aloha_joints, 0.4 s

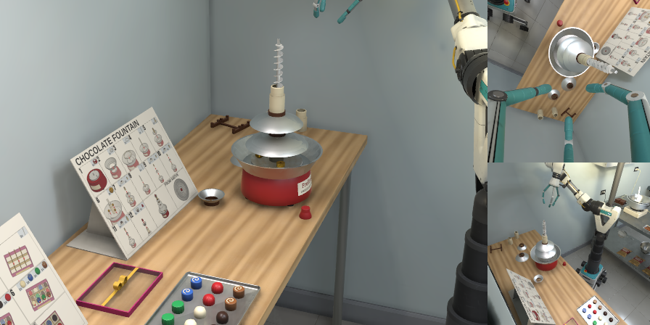R joints -5 123 40 93 -64 100 -142, 436 -359 544, 32 -9 -94, 91 -26 33, 70, tips 0 -41 199, 36 21 200, -36 21 199. Torso joints 389. Base. Camera 604 1840 1078, 3 -91 -42, -100 -3 0
[-0.091, 2.149, 0.705, 1.623, -1.116, 1.746, -2.478, 0.40, 0.000, -0.041, 0.199, 0.036, 0.021, 0.200, -0.036, 0.021, 0.199, 0.389, 0.000, 0.000, 0.000]

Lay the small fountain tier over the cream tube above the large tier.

[-0.091, 2.142, 0.702, 1.618, -1.120, 1.748, -2.486, 0.40, 0.000, -0.042, 0.199, 0.036, 0.021, 0.200, -0.036, 0.021, 0.199, 0.389, 0.074, -0.058, 0.057]
